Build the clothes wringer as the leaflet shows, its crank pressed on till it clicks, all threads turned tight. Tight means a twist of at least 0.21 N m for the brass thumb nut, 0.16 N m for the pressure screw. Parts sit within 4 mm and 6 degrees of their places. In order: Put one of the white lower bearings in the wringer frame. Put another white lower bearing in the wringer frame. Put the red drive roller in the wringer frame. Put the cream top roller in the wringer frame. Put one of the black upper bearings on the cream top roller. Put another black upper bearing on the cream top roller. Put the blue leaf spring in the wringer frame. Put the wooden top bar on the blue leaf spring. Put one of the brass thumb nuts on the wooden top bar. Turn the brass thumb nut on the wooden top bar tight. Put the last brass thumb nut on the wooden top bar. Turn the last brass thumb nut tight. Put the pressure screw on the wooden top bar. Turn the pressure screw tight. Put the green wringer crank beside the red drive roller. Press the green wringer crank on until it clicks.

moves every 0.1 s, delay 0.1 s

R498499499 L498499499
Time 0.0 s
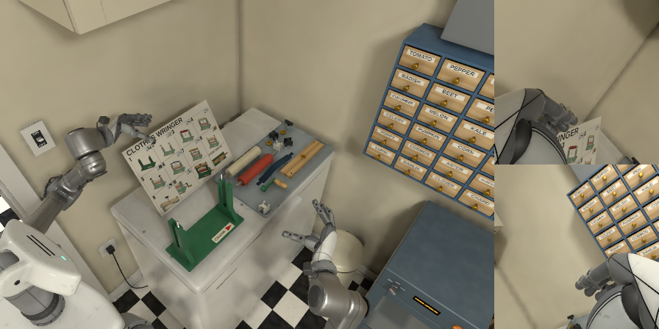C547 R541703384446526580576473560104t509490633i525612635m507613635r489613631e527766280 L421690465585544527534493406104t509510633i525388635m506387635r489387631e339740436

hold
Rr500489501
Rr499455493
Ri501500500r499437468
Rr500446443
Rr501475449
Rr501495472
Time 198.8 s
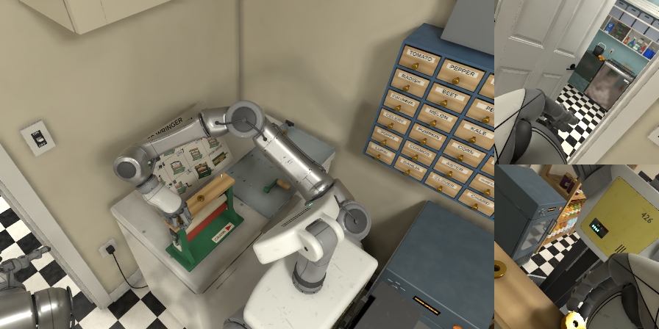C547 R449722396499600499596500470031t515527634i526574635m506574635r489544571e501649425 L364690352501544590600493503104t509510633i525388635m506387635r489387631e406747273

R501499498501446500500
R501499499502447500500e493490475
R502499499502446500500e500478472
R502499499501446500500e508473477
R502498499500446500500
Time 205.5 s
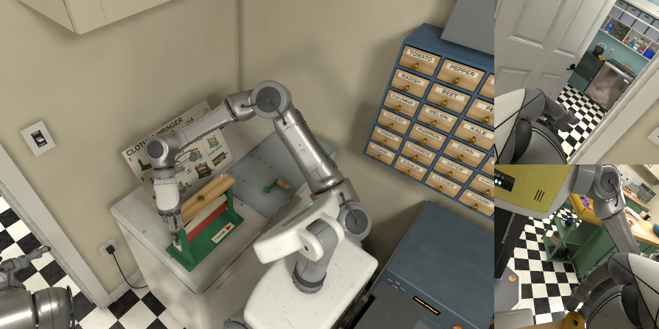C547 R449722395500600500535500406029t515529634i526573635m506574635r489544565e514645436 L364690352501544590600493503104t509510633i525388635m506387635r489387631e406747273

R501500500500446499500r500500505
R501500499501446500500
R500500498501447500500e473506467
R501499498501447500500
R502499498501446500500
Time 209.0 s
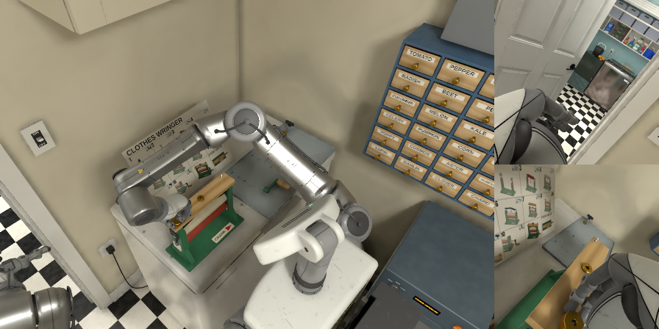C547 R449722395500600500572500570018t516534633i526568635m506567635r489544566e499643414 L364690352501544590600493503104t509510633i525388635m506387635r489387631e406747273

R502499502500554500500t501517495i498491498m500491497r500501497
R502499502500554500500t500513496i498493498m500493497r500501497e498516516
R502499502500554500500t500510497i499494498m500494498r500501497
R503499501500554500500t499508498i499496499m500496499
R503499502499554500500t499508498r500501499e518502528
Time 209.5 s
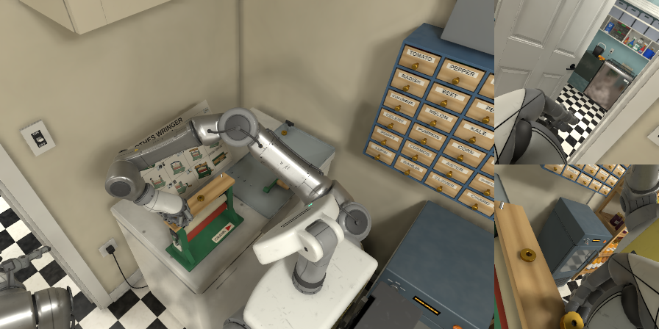C547 R448722395500600501597500475019t516532634i526568635m507567635r489545561e501649424 L364690352501544590600493502104t509510633i525388635m506387635r489387631e406747273

R503499502499554500500t500512497i499494499m500495498
R503499501500554501500t500513496i499494498m500494497
R503499501500554501500t500514496i499493498m500493497e536487527
R503499501499554501500t500514496
R504499501499554501500t500516496i499493498m500493498
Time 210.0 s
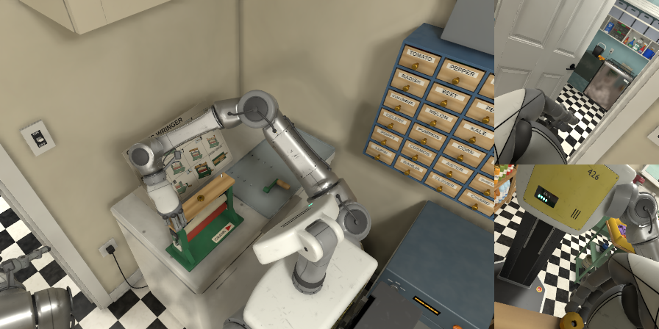C547 R449722395501600501530501405019t516532634i525568635m507567635r489546561e518643437 L364690352501544590600493502104t509510633i525388635m506387635r489387631e406747273

R504499501499555501500t500517495i499492498m500492497e541478511
R504499500499554501500t500517495
R504499499500554501500t500515496
R504499499500554501500t500514496i499494498m499493498
R504499499500550501500t499512497m499494498
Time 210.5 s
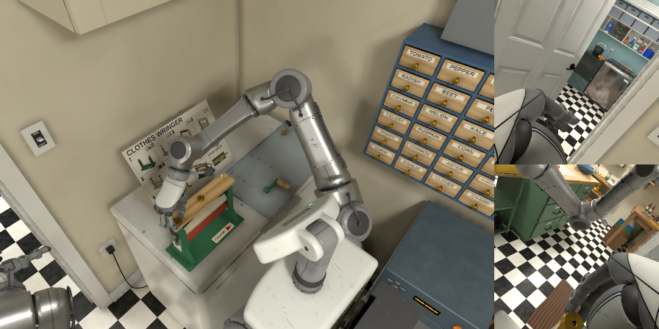C547 R449722395501600500434501425019t516532634i526568635m507567635r489546561e537628436 L364690352501544590600493502104t509510633i525388635m506387635r489387631e406747273

R504499499500532501500t499511497i499495498
Rt499510497m500495498
Rt499510498i499495499
Rt499511497
Rt499509498i499495499
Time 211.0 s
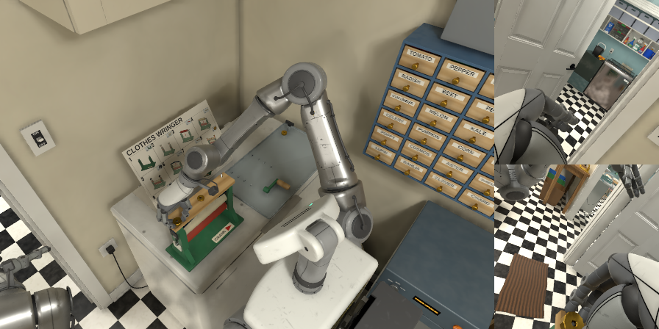C547 R449722395500600499411500455020t516532634i526569635m507568636r489546561e540622431 L364690352501544590600493502104t509510633i525388635m506387635r489387631e406747273

R503499499500499500500t500503499i500498499m500498499
R503499499500496500500t500499500i500500499m499500500
R503499499500488500500m500501500
R503499500500479500500t500499500i500501500
R502500501500464500500t500499500i500501500m501501500
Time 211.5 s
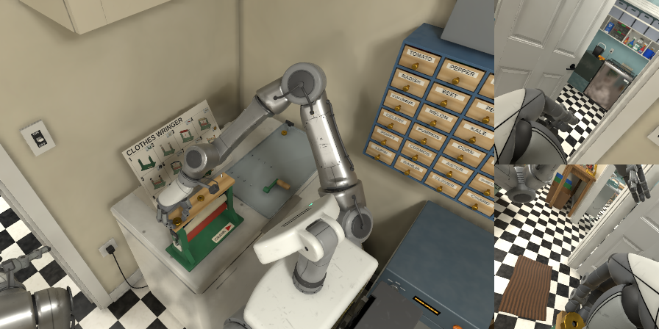C547 R449722395500600500417500444023t515531634i526570635m506570636r489546561e539626434 L364690352501544590600493502104t509510633i525388635m506387635r489387631e406747273

R502500501500452500500t500497499i500503500m500502499
R501500501499448500500t499497500i500503500m500503499
R500499501499447500500t500498500
R501500501499446500500m500503500r500499503e456527494
R501500500500446499500i500501500m500501500r500499506
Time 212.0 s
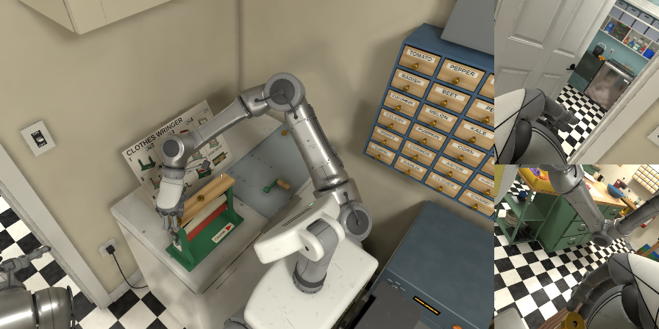C547 R449722396499600500494500400029t515528634i526573635m506573635r489546561e523641440 L364690352501544590600493503104t509510633i525388635m506387635r489387631e406747273

R500499499500447499500r500497507
R500500499500447499500r500499506
R501500500501446500500t500499500r500499505e461515470
R501500499501446500500
R501499498501446500500
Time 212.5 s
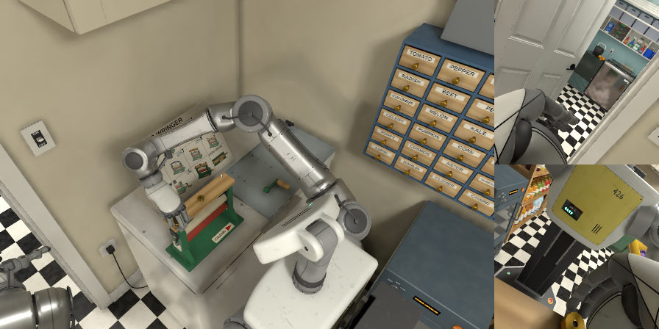C547 R449722396499600499582500443030t515527634i526574635m506574635r489544570e503649428 L364690352501544590600493503104t509510633i525388635m506387635r489387631e406747273

R501499498501446500500e479500469
R501499499501446500500
R502500498501446500500e492490475
R502500498501447500500e500478472
R502499499501447500500
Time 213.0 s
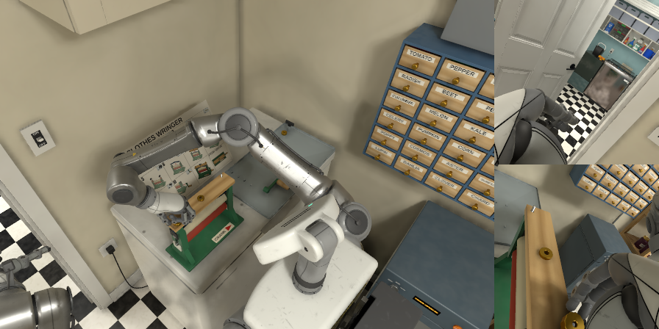C547 R448722395500600498592501540031t515527634i526574635m506574635r489543571e499644414 L364690352501544590600493502104t509510633i525388635m506387635r489387631e406747273

R502498499501446501500e512477489
R502498499501446501500
R502499499501446501500
R502499500500445501500
R502498500499446501500
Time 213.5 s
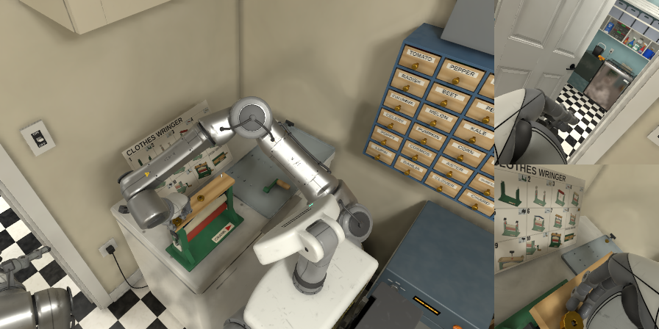C547 R449722395501600500514500599031t515527634i526574635m506574635r489543571e509633417 L364690352501544590600493502104t509510633i525388635m506387635r489387631e406747273

R503499499499446501500
R503499499500446501500
R503499499500450501500
R503499499499469501500
R502499499499489501500
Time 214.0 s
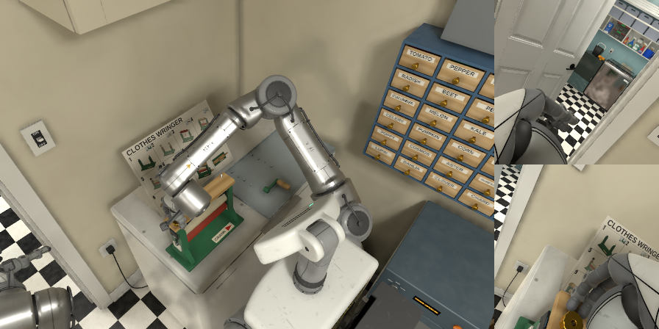C547 R449722395501600501427500569031t515527634i526574635m506574635r489543571e523635435 L364690352501544590600493502104t509510633i525388635m506387635r489387631e406747273

hold
hold
R502499500
hold
Rt500503500i500498500m500497500
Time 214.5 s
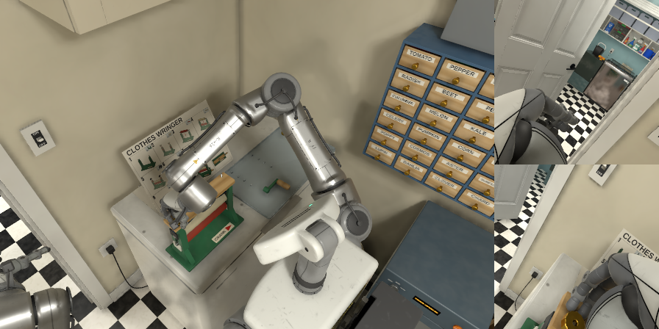C547 R449722395501600500425500566031t515527634i526574635m506574635r489543571e524635435 L364690352501544590600493502104t509510633i525388635m506387635r489387631e406747273

R501499500500501500500t501504500i500496500m500495500
R501499499500507500500
R501500499500516500500t501503500i500496500m501496500
R501500499500529500500t500499500i499500500m501500500
R501499500500542500500t501511497i499495498m500494497r500500499e472496466
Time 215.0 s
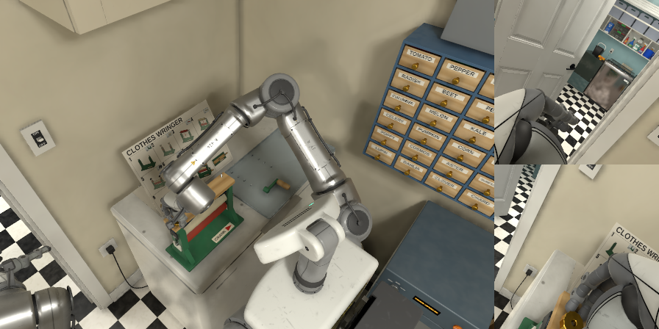C547 R449722395500600499438501578023t515531634i526570635m507570636r489543571e519634430 L364690352501544590600493503104t509510633i525388635m506387635r489387631e406747273

R501499499501550500500t503528490i498487496m499487494r500500497
R501499499501554499500t505540482i497480493m499481491
R501499501501554499500t504539482i497481493m499481491r500500497
R501499501501554500500t504537483i497480493m499480491r500500497e474516480
R501499501501554500500t504534485i498483494m498482492r500500497
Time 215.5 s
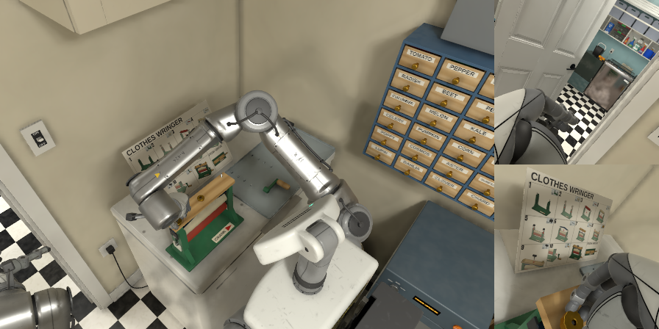C547 R449722395500600500529500596018t516534633i525568635m507568634r489544567e504637414 L364690352501544590600493503104t509510633i525388635m506387635r489387631e406747273

R502499501500553499500t503530488i498486495m499485494r500500497
R502499501500553500500t502524491i498489496m499488495r500501497e484521502
R502499502500554500500t501519494i498492498m500490497r500501497
R502499501500554500500t500514495i499494498m499492497r500501497e495518514
R503499502500553500500t500512497i499495499m500494498r500501498
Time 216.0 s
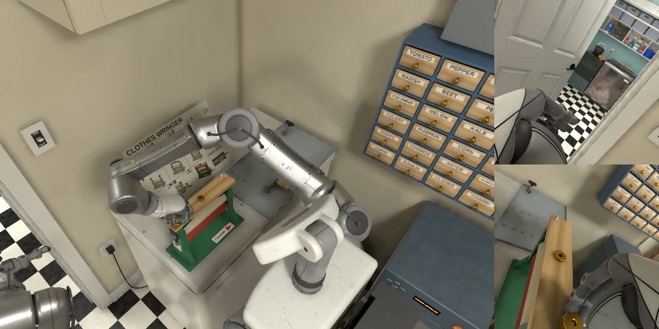C547 R448722395500600500597500525019t516533634i526568635m507569635r489545563e498647417 L364690352501544590600493503104t509510633i525388635m506387635r489387631e406747273

R503499502499553500500t500510498i499495499
R503499501499554500500t500513497r500502499e514504526
R503499501500554500500t501515496i499494498m499492497
R503499501500554500500t501516495i499494498m499491497
R503499501499554501500t500514496m499492497e533490529
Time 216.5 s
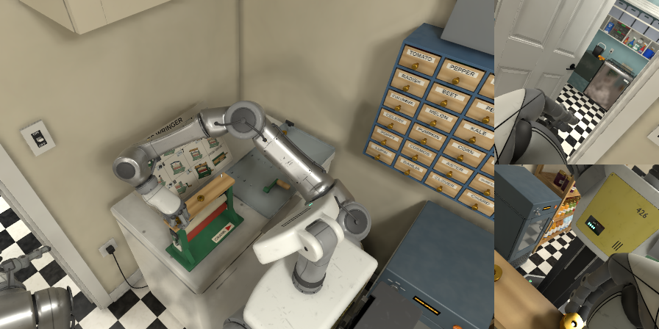C547 R449722395501600501573500431020t516532634i526567635m507568635r489547560e508647431 L364690352501544590600493502104t509510633i525388635m506387635r489387631e406747273

R503499501499554501500t500513497i499495499m500493498
R503499500499554501500t500513497
R503499500499554501500t500513497e542479514
R503499500500554501500t500512497i499496499m500494498
R503499500500554501500t500509497i499497499m500495498
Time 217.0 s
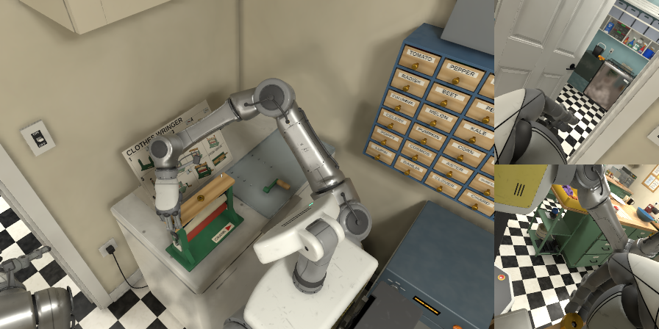C547 R449722395502600500479501402020t515532634i525567635m507568636r489547560e529635439 L364690352501544590600493502104t509510633i525388635m506387635r489387631e406747273

R503499500500554501500t500507498i500498499
R503499499501554501500t499506499i500499500m500496499r500499501
R503499499501542501500t499507498i500497499r500499502
R504499500501520501500t500512497i499495499m499493498
R503500501t500510498i499496499m499493498r499500500
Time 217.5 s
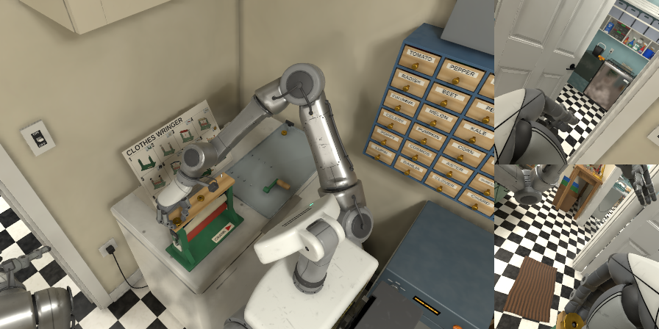C547 R449722395501600499411501454020t516532634i526567635m507570636r489546562e539622430 L364690352501544590600493502104t509510633i525388635m506387635r489387631e406747273

Rt499508498i499497499
Rt499507498i500498499m500494498
R502500501500499501500t500503499i500499500m500497499
R502500500500498501500t500499500i500499500m500499500r501500501
R502500501500493500500i499500500m500501500
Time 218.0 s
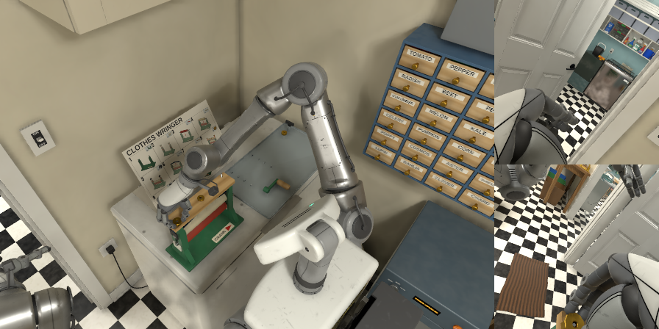C547 R449722395500600500411500454020t516532634i526568635m507570636r488546561e539622430 L364690352501544590600493502104t509510633i525388635m506387635r489387631e406747273

R502500501500484500500t500499500i500501500
R502500501500472500500t500499500m500501500
R501499501500459500500t500499500i500501500m500501500
R501499501499451500500t499495500i500505500m500505500
R501499501499448500500i500506500m500504499r500498504
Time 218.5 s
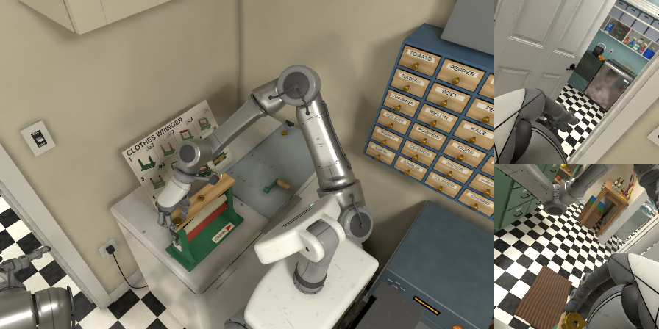C547 R449722395500600500445501417024t515531634i526570636m507572637r489546562e533633439 L364690352501544590600493503104t509510633i525388635m506387635r489387631e406747273

R501500501499448500500t500497500i500504500m500502499r500498506e461528500
R501500500500448500500r500498507
R501499499500448500500i500499500r500499505
R501499499500448499500m500499500
R500500500500448499500e459518474
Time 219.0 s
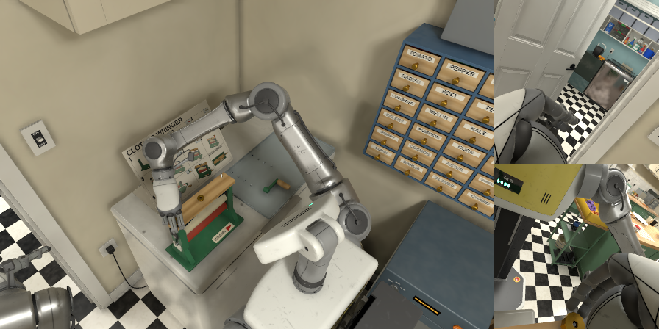C547 R449722395499600500539500408032t515527634i526574636m507575636r489543570e513646435 L364690352501544590600493503104t509510633i525388635m506387635r489387631e406747273

R500499500500448499500r500500501
R501499498501448500500
R501500498501449500500e475505470
R502499499501449500500
R502499499501448500500
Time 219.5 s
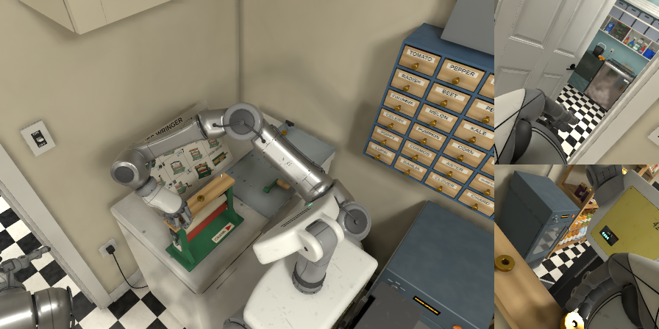C547 R449722395500600499598500481031t515527634i526574636m507574636r489543571e499649421 L364690352501544590600493503104t509510633i525388635m506387635r489387631e406747273

R501499498501447500500e493491476
R501499499501448500500
R502499498501448500500
R502499499501448500500e509482492
R502498500501448501500
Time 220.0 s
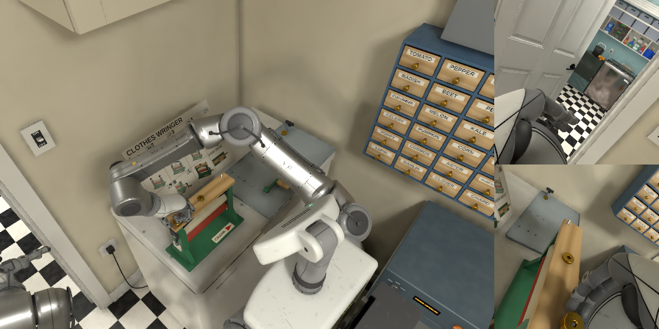C547 R449722395501600499570500571031t515527634i526574636m507574636r489543571e501641414 L364690352501544590600493502104t509510633i525388635m506387635r489387631e406747273

R502498499500448501500
R502499499500448501500e521486513
R502498500500448501500
R503498499500460501500
R503498499500481501500
